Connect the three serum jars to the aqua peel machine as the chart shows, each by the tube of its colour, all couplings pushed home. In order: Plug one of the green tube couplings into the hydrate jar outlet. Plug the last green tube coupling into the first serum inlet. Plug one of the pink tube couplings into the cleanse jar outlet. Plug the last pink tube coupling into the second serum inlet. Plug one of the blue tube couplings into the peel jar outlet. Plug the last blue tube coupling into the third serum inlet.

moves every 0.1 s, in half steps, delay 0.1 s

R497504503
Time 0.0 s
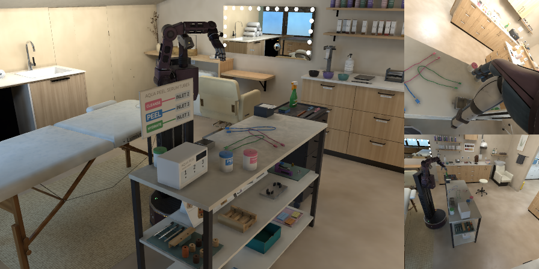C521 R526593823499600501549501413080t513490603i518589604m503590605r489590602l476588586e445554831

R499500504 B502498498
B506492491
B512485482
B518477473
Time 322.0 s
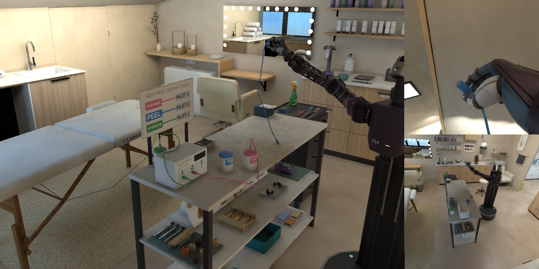C521 R587562745400491503509403521008t513531603i520553605m505550604r491535547l482535543e685622753

hold
hold
hold
hold
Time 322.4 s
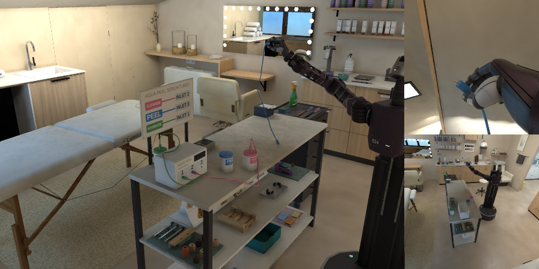C521 R587562745400491503509403521008t513531603i520553605m505550604r491535547l482535543e685622753

hold
hold
hold
hold
hold
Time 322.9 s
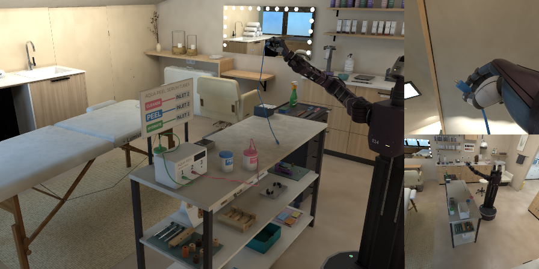C521 R587562745400491503509403521008t513531603i520553605m505550604r491535547l482535543e685622753

hold
hold
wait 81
R491500496
R478500495500502500500
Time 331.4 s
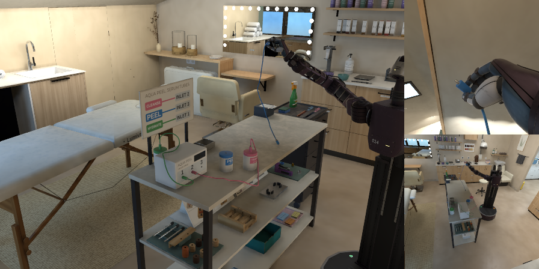C521 R587562745400491503509403521008t513531603i520553605m505550604r491535547l482535543e684622753

R458502495500504500500
R441504498500506498500
R423508498500506498500
R411508497500506498500
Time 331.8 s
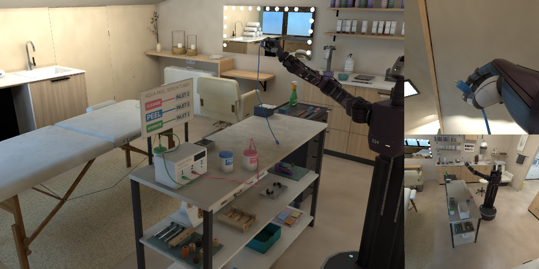C521 R576563745400492506509403520008t514531603i520553605m505550604r491535547l482535543e674623751

R403508496500508500500
R403510496502508500500
R408516491502508500500
R416524482502510500500
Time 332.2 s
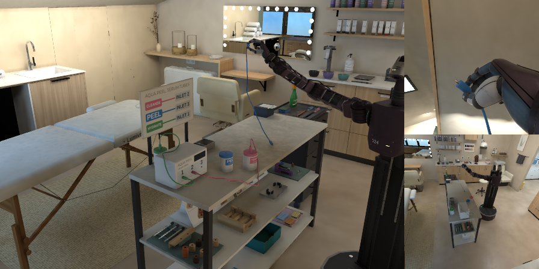C521 R555566745401493511509402519008t514531603i520553605m505550604r491535547l482535543e653628743

R429534468504512501500
R440544456506514499500
R452554447508514500500
R458562440508514500500
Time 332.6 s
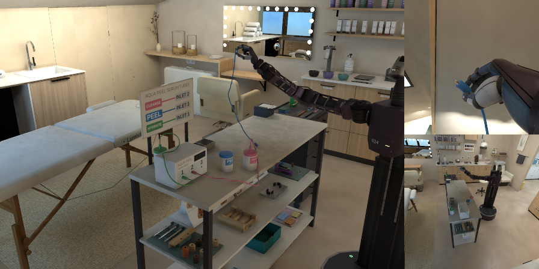C521 R543575737402492520511402514008t514531603i520553605m505550604r491535547l482535543e642634734

R461566434508514500500
R463568435508516502500
R463568433508516502500
R463568435510514500500
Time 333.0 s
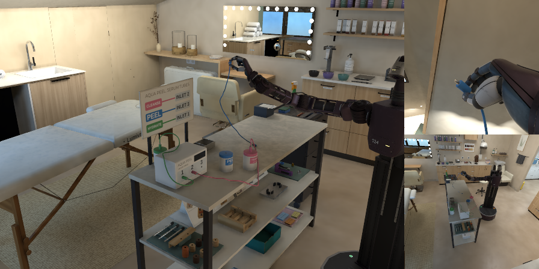C521 R535589724405490530512401507008t514531603i520553605m505550604r491535547l482535543e635641727

R463566435510514500500
R465568435511516498500
R468568438513518495500
R476570442519518488500
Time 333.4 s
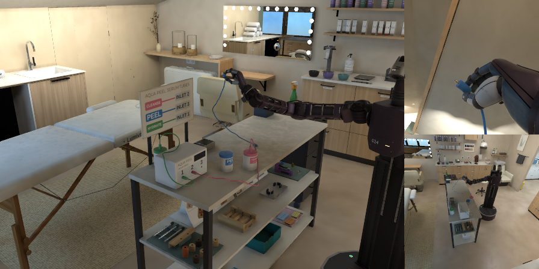C521 R527603713409490539510401498008t514531603i520553605m505550604r491535547l482535543e629647716

R487572448525520481500
R494576452530522474500
R501576457535524469500
R505578458539524463500
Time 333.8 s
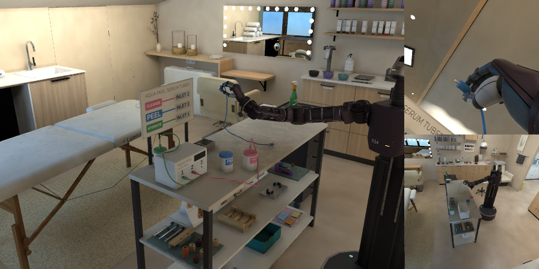C521 R526619704414496552490403476008t514531603i520553605m505550604r491535547l482535543e628653713

R508578461539526461500
R508578461541526462500
R507580459541526462500
R507580459541526460500e497512487
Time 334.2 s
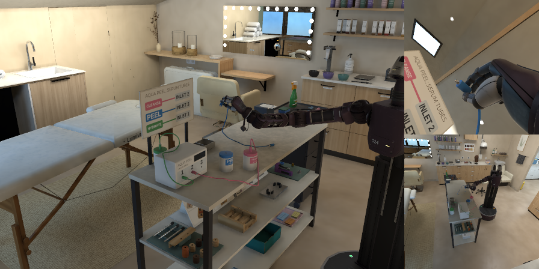C521 R527633697423501564464417458008t514531603i520553605m505550604r491535547l482535543e629657713

R506580460541526460500
R506580460541526460500
R506580460539526461500
R507580459539526461500
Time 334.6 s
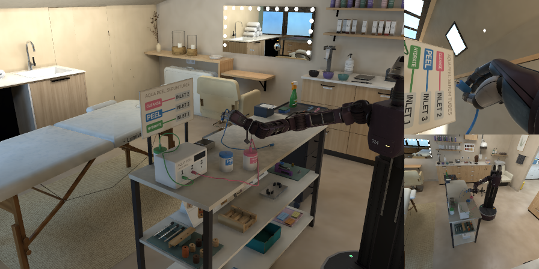C521 R528649690436500577436444447008t514531603i520553605m505550604r491535547l482535543e628660707

R509580459541526462500
R508578461539524463500
R507570467534522466500
R506556473529520471500
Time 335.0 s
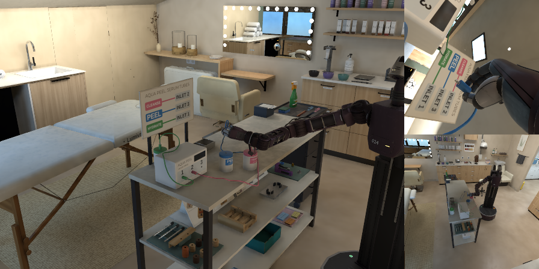C521 R530665683449493586417477449008t514531603i520553605m505550604r491535547l482535543e626665697

R505540478521514480500
R505526487513508486500
R503512495506504493500
hold
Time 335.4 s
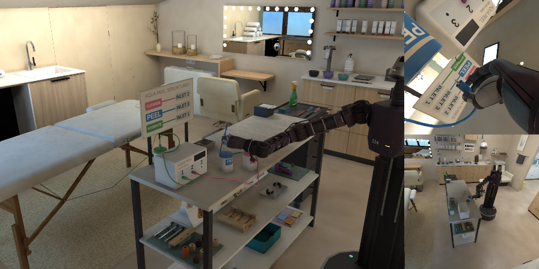C521 R530671680455489588412491454008t514531603i520553605m505550604r491535547l482535543e625666691

hold
hold
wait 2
R506496501
R505496503
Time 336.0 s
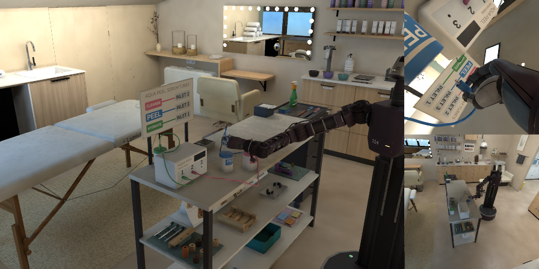C521 R530671680455489588412491454008t514531603i520553605m505550604r491535547l482535543e625666691

hold
R504498501
hold
hold
R504508501
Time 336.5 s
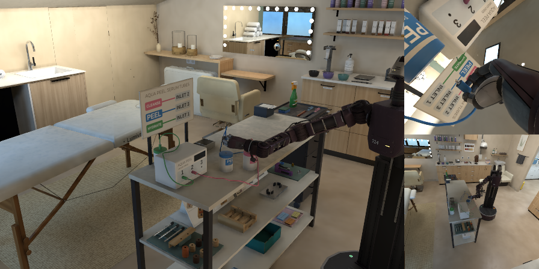C521 R531671681455489588412491454008t514531603i520553605m505550604r491535547l482535543e625666692

R505518503497500497500
R505532505495500497500
R505538505493500496500
R505536503495500497500e502504498
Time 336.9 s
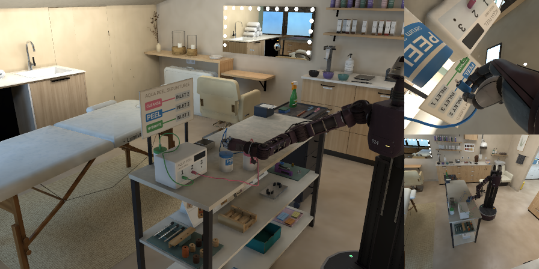C521 R531677682454493589412491454008t514531603i520553605m505550604r491535547l482535543e626668692

R505526503495500497500
hold
R502504500
hold
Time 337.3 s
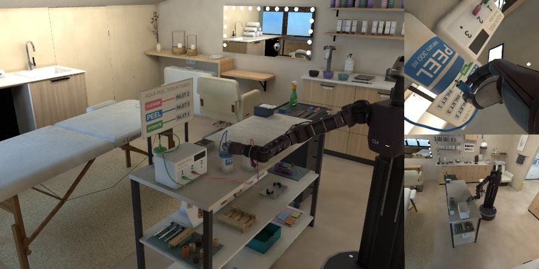C521 R531681682454496589412492454008t514531603i520553605m505550604r491535547l482535543e626668692

R502498498
hold
R504498499
R505504497
R505506495
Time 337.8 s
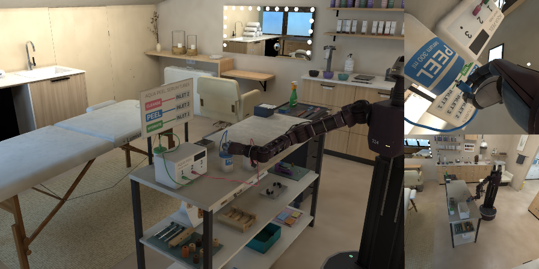C521 R531681682454496589411492454008t514531603i520553605m505550604r491535547l482535543e626669691

R505506497
R502506498
R502508498
R503508497
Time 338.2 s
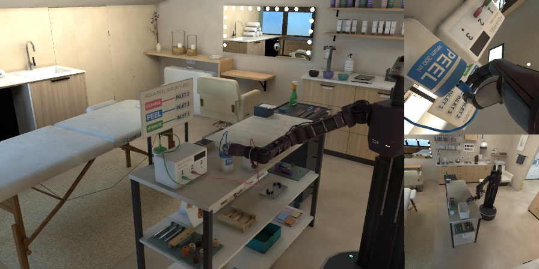C521 R532683682454496589411492454008t514531603i520553605m505550604r491535547l482535543e626669691

R505508497
R503510497
R503512497
R503512497500500498500
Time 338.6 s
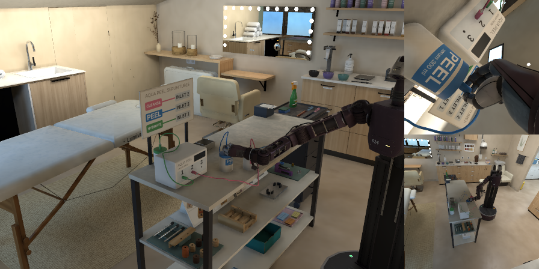C521 R532684682454495589412491454008t513531603i520553605m505550604r491535547l482535543e626670689

hold
hold
hold
R498520500
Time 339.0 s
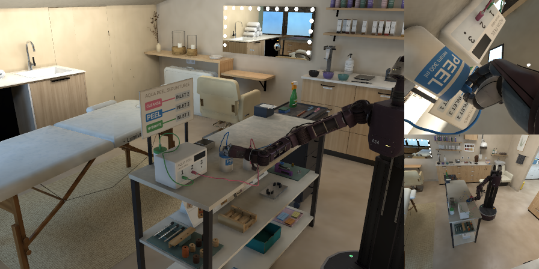C521 R532684681454495589412492454008t512531603i520553605m505551604r491535547l482535543e626670689

R496530499
hold
R498520498
hold
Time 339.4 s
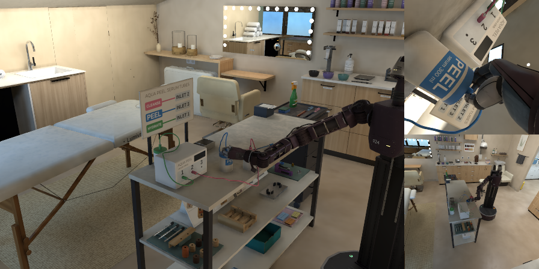C521 R531687681454495589412491454008t509532603i520553605m504552605r491535547l482535543e626671687

R500512500
hold
hold
R502504500t504511496i499492498m500494498r500501500
R502496498t501504499i500497499m500498499r500501500
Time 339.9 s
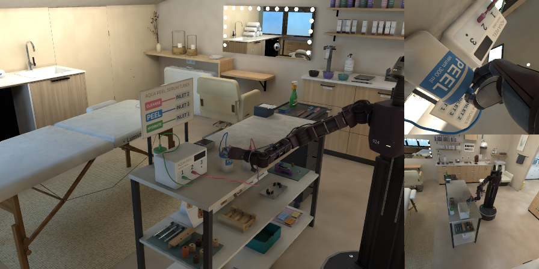C521 R531686681454495589412491454008t510532603i520553605m504552605r491536547l482535543e626671688

R502496498t500499500i500501500m500501500r500499500
R502496498t499497500i500503500m500503500r500499500
Rt500495500i500505500m500506500
R505494495t501492501i500505500m500507501r500499503l500499503
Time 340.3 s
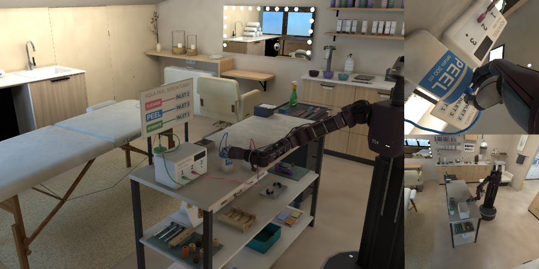C521 R531686681454496589411492454014t509528603i520556605m504554605r492535547l482535543e626671689

R509492486t502492501i500503500m501504501
R516486475t502495501r500499506l500498505
R523464460t502497501l500499502
R527442451r500500504
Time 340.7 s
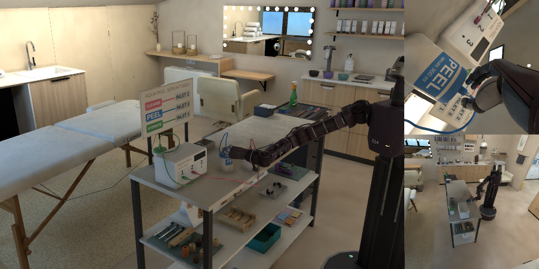C521 R534683677454496589411492454025t511521604i520559606m505558606r492534553l482533547e626671688

R524434456l501500501e499498496
R519442469r500500502l500500502e502504492
R512466484
Rl500500501
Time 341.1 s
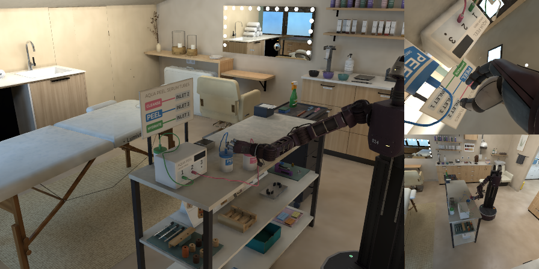C521 R537673670454496589411492454026t512520605i520559606m505558606r492534555l482533548e626670688

Rl501500501
Rl501500501
hold
R504494499l500500501
R502488498e500492500
R502476500e500480500
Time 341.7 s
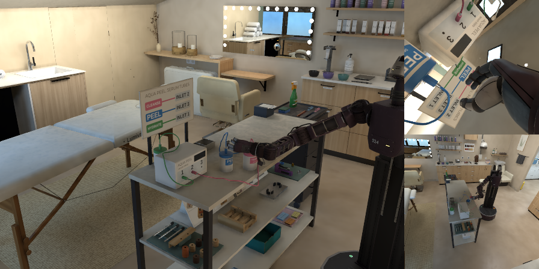C521 R537672670454496589411492454026t512520605i520559606m505558606r492534555l482533550e626670688

R502464500e500466500
R504454499e500456502
R504446499e500452502
R502440498e498450502
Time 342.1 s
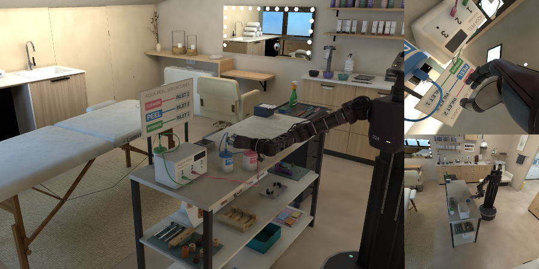C521 R537665670454496589411492454026t512520605i520559606m505558606r492534555l482533550e626662688

R502448500e500454500
R502450500e500454500
R504454499e500454500
R504452499e500452502
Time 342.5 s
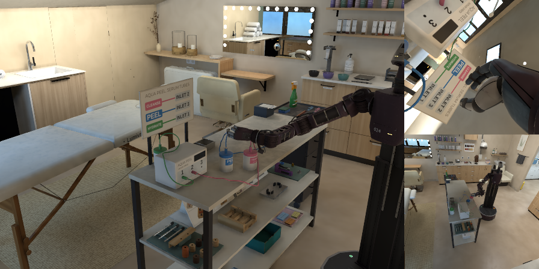C521 R537654670454496589411492454026t512520605i520559606m505558606r492534555l482533550e626653688

R504452499e500452500
R502450500e500452500
R502450498e500452500
R502452498e500454500
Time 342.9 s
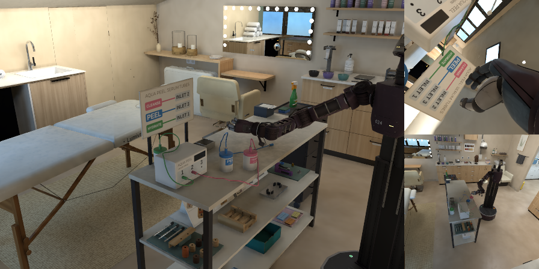C521 R537644670454496589411492454026t512520605i520559606m505558606r492534555l482533550e626643688

R504452499e500454500
R504450501e500452500
R504448501e500450500
R502448498e500450500
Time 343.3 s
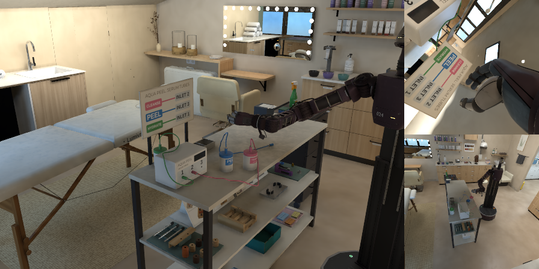C521 R537635670454496589411492454026t512520605i520559606m505558606r492534555l482533550e626634688

R502450498e498452500
R502454498e500454500
R504458501e500456500
R504464499e502456498
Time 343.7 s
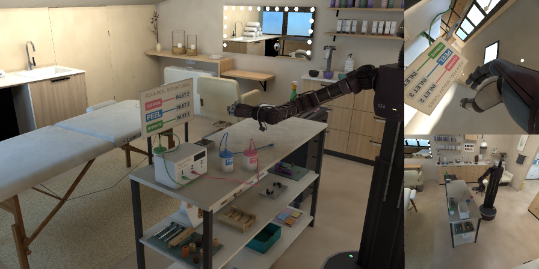C521 R537625670454496589411492454026t512520605i520559606m505558606r492534555l482533550e626624688

R504472499e500466498
R502484498
hold
hold
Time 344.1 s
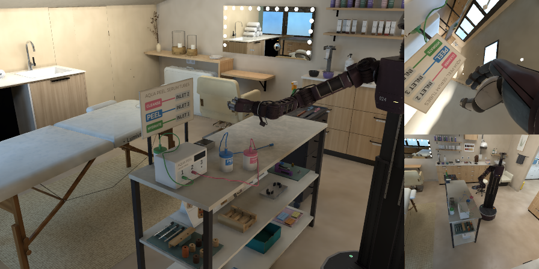C521 R537622670454496589411492454026t512520605i520559606m505558606r492534555l482533550e626620687

hold
R504496499
hold
R506498499498500500500
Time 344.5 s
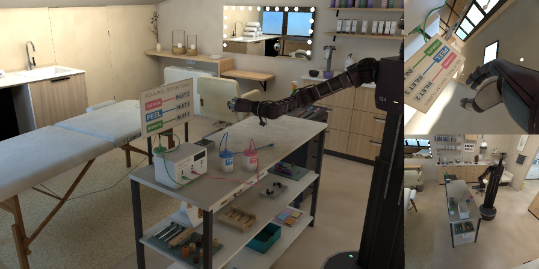C521 R537622670454496589411492454026t512520605i520559606m505558606r492534555l482533550e626620688

R512502501493496496500e508510512
R520506502484492490500e515520524
R532510505469484481500e526528540
R543512507459478473500e529522557
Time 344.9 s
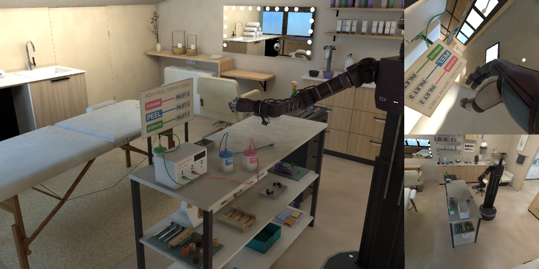C521 R541624670448514584415493449026t512520605i520559606m505558606r492534555l482533550e629624692

R553516511448472466500
R561522513442470463500
R565526514443468461500
R570530517448466458500
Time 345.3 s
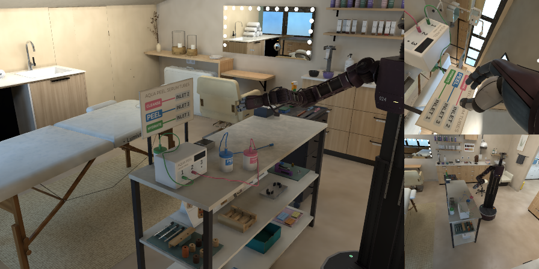C521 R551630672441550564424492436026t512520605i520559606m505558606r492534555l482533550e636624708

R579534521458460458500
R587540525470458461500
R590544527479458463500
R590544527487458466500
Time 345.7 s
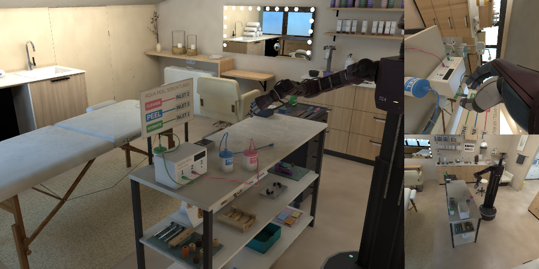C521 R567638676445577533442494419026t512520605i520559606m505558606r492534555l482533550e647614730

R583540524490460469500e546408573
R576538518492462472500e545452548
R572540517494464472500e548494533
R581544523494462472500e556516526
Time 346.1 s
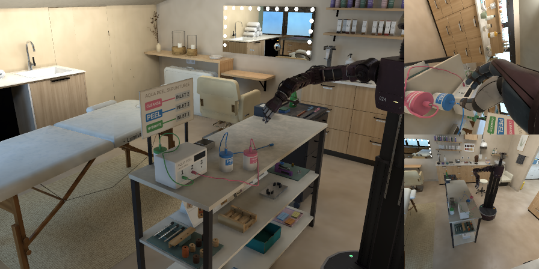C521 R583646679454587515465498406026t512520605i520559606m505558606r492534555l482533550e656603742

R594550530493456468500e561528521
R597560533493452466500
R596568531495448464500
R584580526499450467500
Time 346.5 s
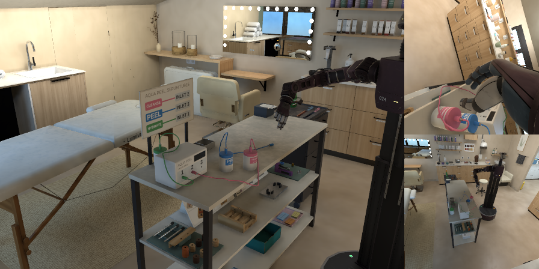C521 R602658685472596499497498400026t512520605i520559606m505558606r492534555l482533550e667609745

R575590522502452472500
R565602520505454475500
R557608518509454477500
R550602517510458482500
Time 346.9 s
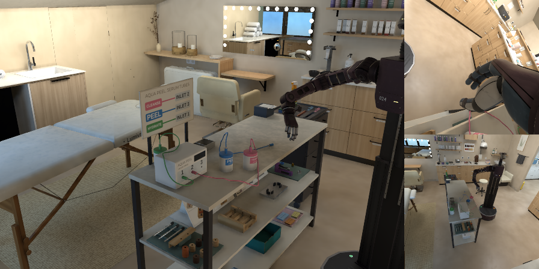C521 R615677689490599495528499404026t512520605i520559606m505558606r492534555l482533550e665613743

R544592514510462484500
R535568509508472490500
R525546505506480493500e487520483
R514524503505490495500e490506492
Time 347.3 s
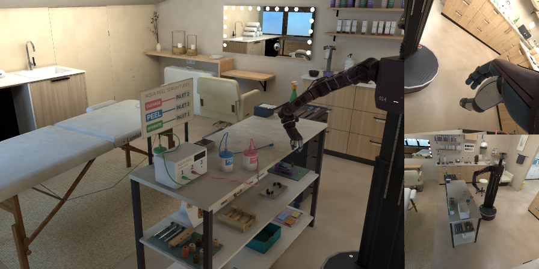C521 R623693692499600499549500413026t512520605i520559606m505558606r492534555l482533550e662619738

Re493500496
hold
hold
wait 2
R501500496
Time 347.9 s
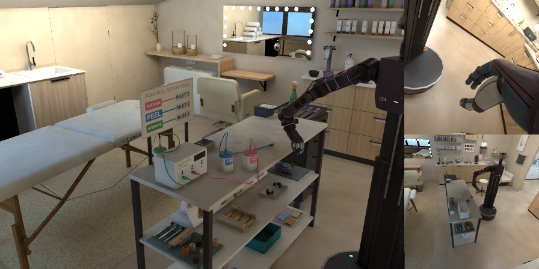C521 R623693692500600501549501413026t512520605i520559606m505558606r492534555l482533550e661619737

R499502496
hold
hold
hold
B500499500
